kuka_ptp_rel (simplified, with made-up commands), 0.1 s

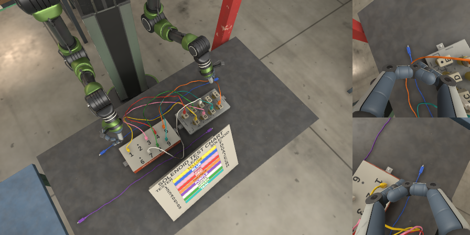R joints -4 -10 123 4 -71 131, 485 -242 953, 23 -41 -88, -74 -67 12, 1, tips 0 -20 146, 12 -21 98, -12 18 147. L joints 14 -16 128 0 -80 134, 385 365 950, -8 46 -88, 90 -34 -26, 0, tips 0 19 146, 12 22 98, -12 -18 147. Torso joints 698. Base. Camera 881 -116 1979, -33 18 -93, 46 89 1

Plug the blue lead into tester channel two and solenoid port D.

R: PTP_REL {A1 -1.69, A2 -1.50, A3 -1.26, A4 -4.42, A5 3.19, A6 1.38}
R: GRIP(1.2)
L: PTP_REL {A1 -1.87, A2 -1.70, A3 -1.54, A4 -4.09, A5 3.87, A6 0.90}
L: GRIP(0.4)
